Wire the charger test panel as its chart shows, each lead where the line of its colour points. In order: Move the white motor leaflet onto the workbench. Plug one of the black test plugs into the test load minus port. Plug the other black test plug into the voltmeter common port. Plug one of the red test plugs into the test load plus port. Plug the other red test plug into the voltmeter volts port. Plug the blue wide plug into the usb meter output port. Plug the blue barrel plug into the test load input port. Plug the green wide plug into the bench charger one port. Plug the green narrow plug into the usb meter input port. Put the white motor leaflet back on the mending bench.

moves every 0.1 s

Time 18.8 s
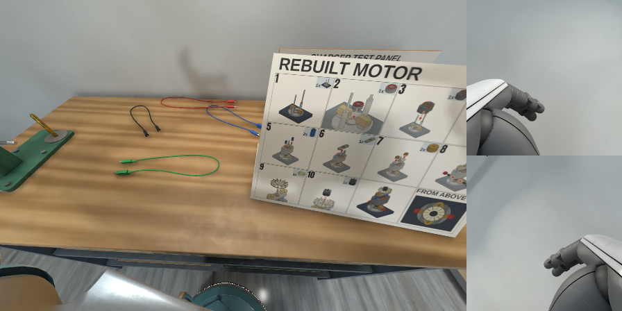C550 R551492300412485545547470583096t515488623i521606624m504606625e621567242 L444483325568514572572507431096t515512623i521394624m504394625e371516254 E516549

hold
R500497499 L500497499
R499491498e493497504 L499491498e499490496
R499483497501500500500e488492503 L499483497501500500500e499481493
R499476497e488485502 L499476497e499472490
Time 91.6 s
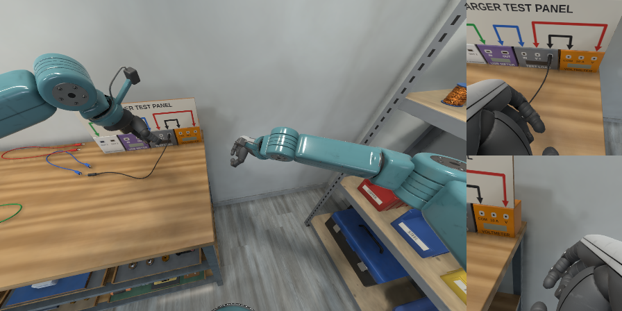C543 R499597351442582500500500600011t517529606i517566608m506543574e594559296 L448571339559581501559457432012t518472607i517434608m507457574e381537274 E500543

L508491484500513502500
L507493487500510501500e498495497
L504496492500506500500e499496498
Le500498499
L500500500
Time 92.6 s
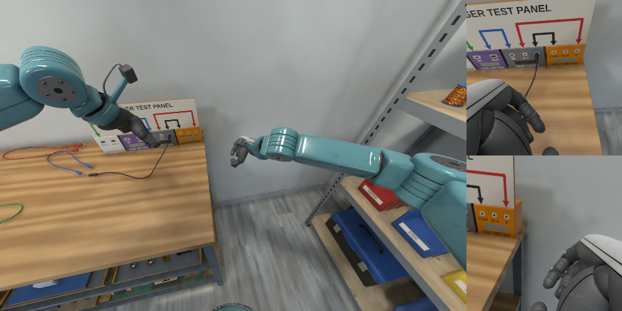C543 R499597351442581500500500600011t517529606i517566608m506543574e594559295 L450568334557582494551458425012t518472607i517434608m507457574e380536273 E500543

B502520506
B502530509
B503540512
B504548514
B504555516
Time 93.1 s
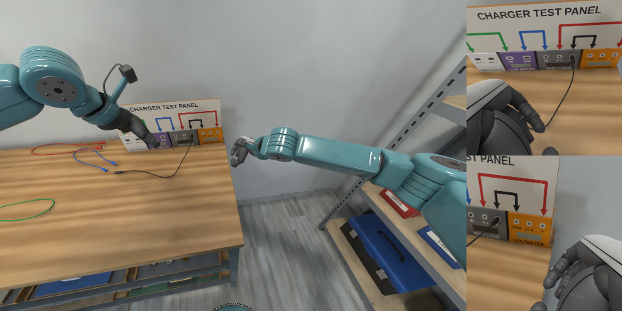C543 R499597351442582500500500600011t517529606i517566608m506543574e597559295 L450569334557582494551458425012t518472607i517434608m507457574e383536273 E500543

B504560517
B504563519
B504565520
B504565519
B504564519
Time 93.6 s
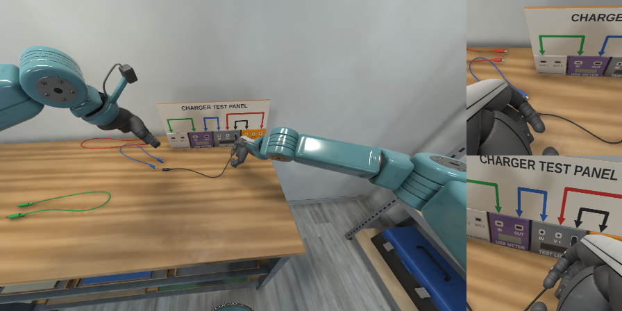C543 R499597351442582500500500600011t517529606i517566608m506543574e594559295 L450569334558581494551458425012t518472607i517434608m507457574e380536272 E500543

B504561518
B504556517
B504549515
B503541512
B503533510
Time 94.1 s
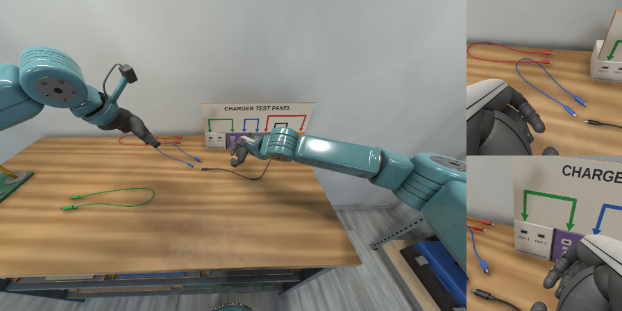C543 R499597351442582500500500600011t517529606i517566608m506543574e596559295 L450569334558581494551458425012t518472607i517434608m507457574e382536273 E500543

B502524507
B501513504
hold
hold
hold
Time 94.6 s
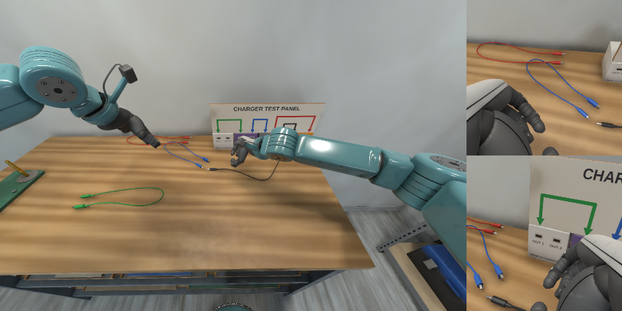C543 R499597351442582500500500600011t517529606i517566608m506543574e593559296 L450568334558582494551458425012t518472607i517434608m507457574e379536273 E500543

hold
hold
hold
R493507503
R485515506
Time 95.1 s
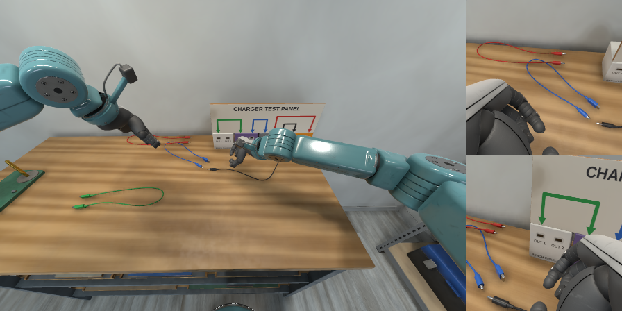C543 R497599352442582500500500600011t517529606i517566608m506543574e593559296 L450569334558582494551458425012t518472607i517434608m507457574e380536273 E500543

R477524508500501500500
R473528510500502500500
R472529510
R474528509
R481524506501501500500e477510502
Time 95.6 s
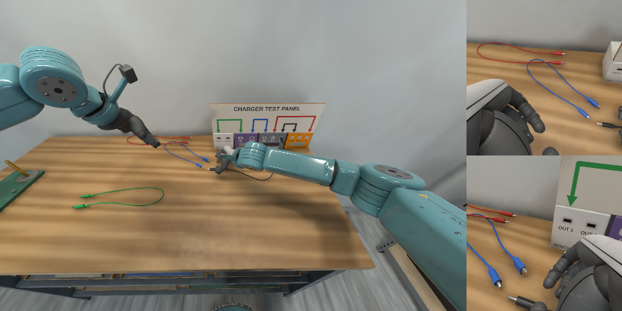C543 R485612356442582500502501600011t517529606i517566608m506543574e578568298 L450569334558582494551458425012t518472607i517434608m507457574e380536273 E500543

R489520504
R494515502
R496513500
R498507500
hold
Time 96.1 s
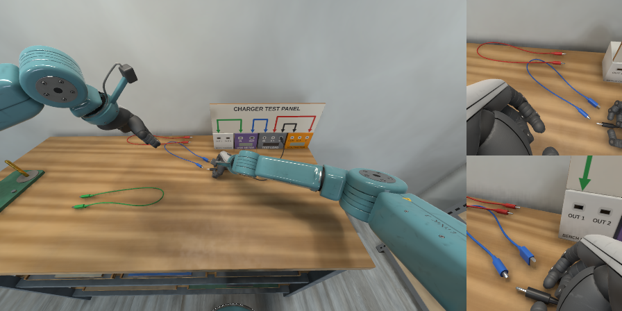C543 R481620357442582502502499600011t517529606i517565608m506543574e573571298 L450568334558582494551458425012t518472607i517434608m507457574e380536273 E500543

Rt500499500
hold
Rt500502500i500497500
Rt500504500i500495500
hold
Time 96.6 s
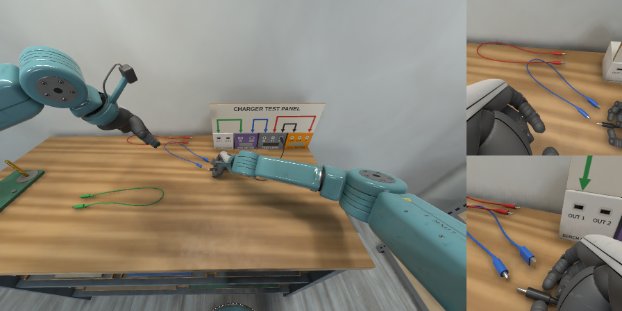C543 R481620357442582502503499600007t518531606i518562608m506543574e573571298 L450569334558581494551458425012t518472607i517434608m507457574e380536273 E500543

Rt500503500i501495500
Ri501495500
Rt500502500i501495500
Rt500502500i500495500
Rt500503500i500498500
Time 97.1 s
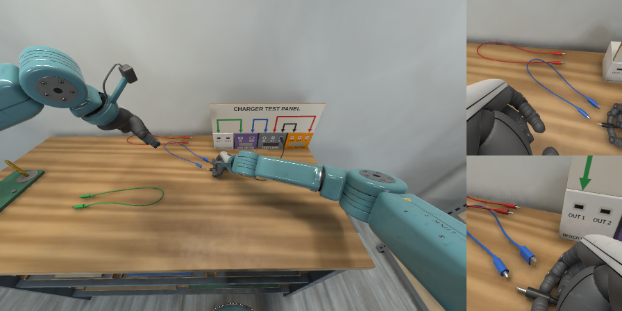C543 R481620357442582502502500600001t518534606i519556608m506543574e573571298 L450569334558581494551458425012t518472607i517434608m507457574e380536273 E500543

Rt500501500i500498499
Rt500505498i501495497m500500497
Rt501508496i502491495
Ri501492496m500500497
Rt500506497i501494497m500500497
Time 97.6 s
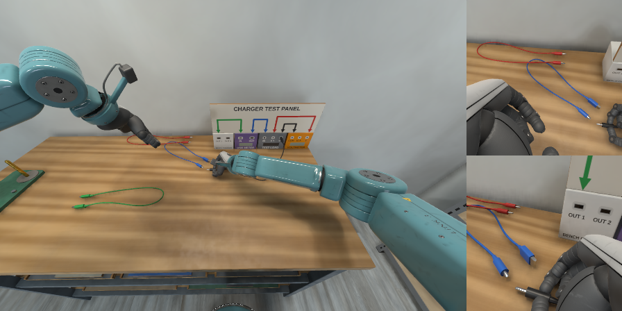C543 R481620357442582502503500600000t518535606i519555608m506543571e573571298 L450568334558581494551458425012t518472607i517434608m507457574e380536273 E500543

Rt500503499i501496499m500500497
Rt500504498i501495498m500500497
Rt500503499i500496498m500500497
R500501500t500504498i500495497m500500497
R500499500t500506497i501494497m500500497
R500490500t500507497m500500497 L503502503502503501500
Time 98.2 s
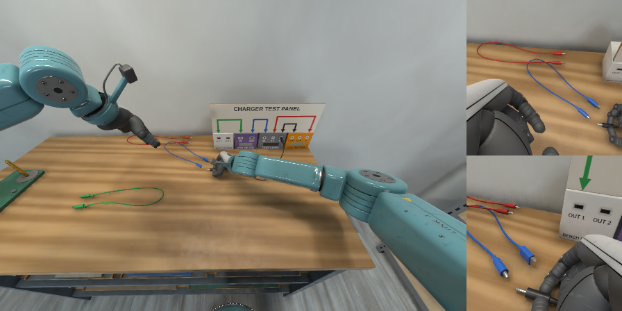C543 R481620357442582502503500600000t518535606i519555608m506543566e573571298 L450569334558581494551458425012t518472607i517434608m507457574e380536273 E500543

R501478500499501500500t500506497m500501498 L505503507504506503500
R505464501498505500500t501503499i501496498m500501498 L506504508505507504500
R510457502497510500500m500501499e507479506 L506504508506507503500
R517457501495515501500e509479505 L507504510507508503500
R523463499494517502500t500504498e512482503 L509505512508510504500
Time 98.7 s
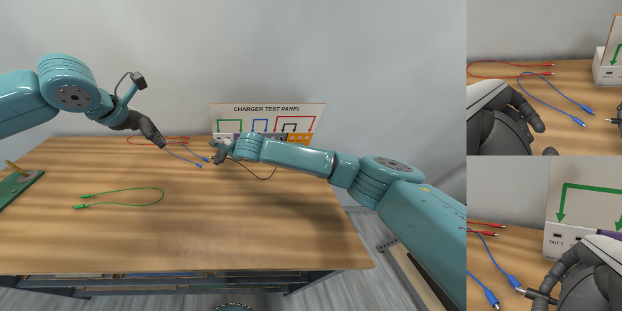C543 R484604358442582505513503599000t518534606i519555608m506545563e576563300 L453570338553585494544467416012t518472607i517434608m507457574e382537275 E500543

R529475497493518502500t500505498 L510506512509511504500
R533486495493518502500i501495497 L510506513510511504500
R535492493494518502500t501506497i501494496 L509506513510511504500
R536495492494518502500t501507497i501493496 L509507513510511503500
R537496492494519503500t501508496i501492496e520498493 L510507512510511503500
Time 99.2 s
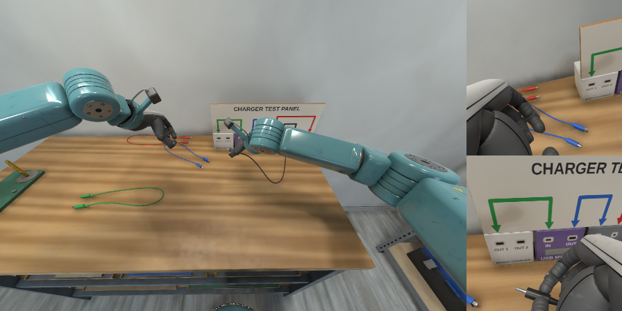C543 R503593355442580516547517587000t518535606i519555608m506545563e586561298 L458574345545589500526487404012t518472607i517434608m507457574e384539278 E500543

R537497493494519504500e520497493 L510506512510511502500
R537497495495518504500t501509496i502491495 L509506513510511502500
R536499497495518504500 L509507513510511502500
R536500500495518504500i502492495 L509506512510512501500
R536501502495518505500t500506498i500494497 L509507512510512501500
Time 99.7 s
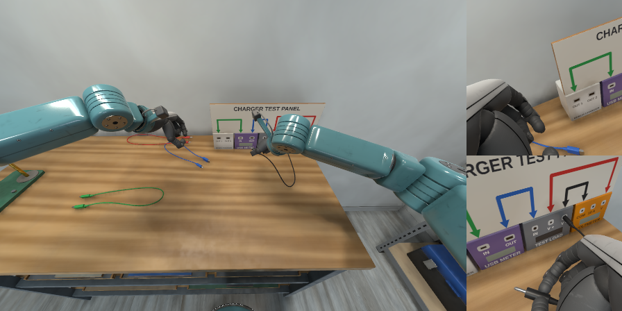C543 R523592353444578528572529564000t518535606i520555608m506545563e596561294 L463578352542591507505505400012t518472607i517434608m507457574e385543280 E500543

R536503504496518505500t500504498i499496497 L508507513510511501500
R536505506496518505500e515500491 L509507513510511500500
R537506509497519506500e514499491 L509506513510511500500
R537506511497519506500 L509507512510511500500
R536508513498518506500 L508506512511511499500
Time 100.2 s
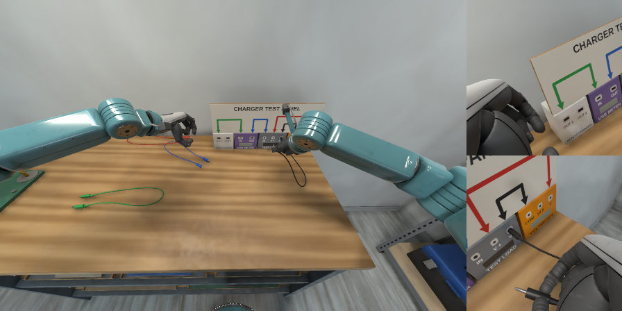C543 R542594358448574542585541534000t517535606i519555608m506545563e604562288 L468581360543589515484523404012t518472607i517434608m507457574e387547281 E500543

R536509514498518506500 L508507512510512498500
R536509515499518506500 L508507513510512498500e505502505
R535510515499518506500 L509507513510512498500
R531511519500516505500 L508506512509511498500
R524511524500513504500e495500503 L507506510508510498500
